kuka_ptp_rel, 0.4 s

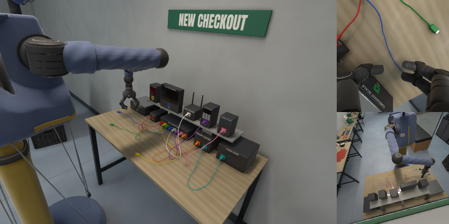R joints 87 9 -109 93 -72 -4 36, 699 109 100, 0 -1 -100, -75 66 0, 40, tips 0 -32 159, 15 30 160, -15 31 160. Torso joints 834. Base. Camera -145 -1050 787, 68 58 -45, 67 -74 6

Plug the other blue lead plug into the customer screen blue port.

PTP_REL {A1 0.00, A2 -10.24, A3 -1.31, A4 -8.17, A5 1.04, A6 2.75, A7 -13.21}
GRIP(40.3)
SET_torso({t1 -1.2})
